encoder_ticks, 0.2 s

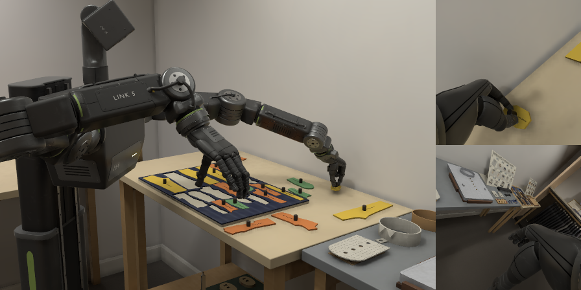R joints 148 74 -128 125 79 -80 65, 457 -321 1121, 0 0 -100, 96 -29 0, 81, tips 13 -10 103, 18 89 104, 3 90 105, -11 90 102, -24 88 86. L joints 86 43 -113 44 71 -50 67, 665 500 881, 0 1 -100, -65 -76 -1, 2, tips 12 -29 105, 13 -50 106, 5 -37 61, -9 -33 54, -18 -33 49. Torso joints 713. Base. Camera 667 -1226 1432, -23 94 -24, 97 23 0
3729,2888,590,3470,2943,1133,2792,81,13,-10,103,18,89,104,3,90,105,-11,90,102,-24,88,86,3031,2534,764,2545,2852,1478,2809,2,12,-29,105,13,-50,106,5,-37,61,-9,-33,54,-18,-33,49,713,0,0,2048

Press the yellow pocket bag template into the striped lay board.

3729,2890,589,3473,2940,1133,2793,81,13,-10,103,18,89,104,3,90,105,-11,90,102,-24,88,86,3111,2636,734,2738,2818,1478,2795,0,13,-32,104,13,-48,105,5,-37,61,-8,-34,55,-18,-33,49,715,0,0,2048
